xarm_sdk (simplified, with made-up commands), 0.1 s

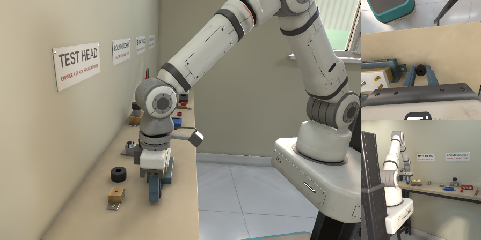R 616 145 24, -1 0 -100, 23 97 0, 27. Base. Camera 668 615 378, -20 -92 -35, -98 19 5
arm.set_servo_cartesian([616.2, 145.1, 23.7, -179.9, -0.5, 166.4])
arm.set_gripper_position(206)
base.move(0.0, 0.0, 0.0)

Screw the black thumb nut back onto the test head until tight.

arm.set_servo_cartesian([616.2, 145.1, 29.5, -179.9, -0.5, 166.5])
arm.set_gripper_position(120)
base.move(0.1, 0.0, 0.0)
